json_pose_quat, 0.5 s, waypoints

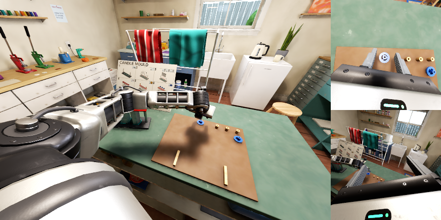R 394 -162 457, 74 66 -7, 63 -66 40, 110. L 587 214 75, 62 11 -78, 17 -99 0, 50. Base. Head 41 38. Camera 105 57 464, 60 52 -61, 66 -75 0
{"right": {"position": [0.394, -0.162, 0.457], "rotation": [0.106, -0.615, -0.396, -0.674], "gripper": 0.110}, "left": {"position": [0.587, 0.214, 0.075], "rotation": [0.029, -0.939, -0.079, -0.334], "gripper": 0.050}, "base": [0.000, 0.000, 0.000], "head": [0.719, 0.656]}

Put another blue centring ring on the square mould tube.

{"right": {"position": [0.394, -0.161, 0.457]}, "left": {"position": [0.588, 0.211, 0.035], "rotation": [0.027, -0.939, -0.070, -0.337]}, "head": [0.717, 0.656]}
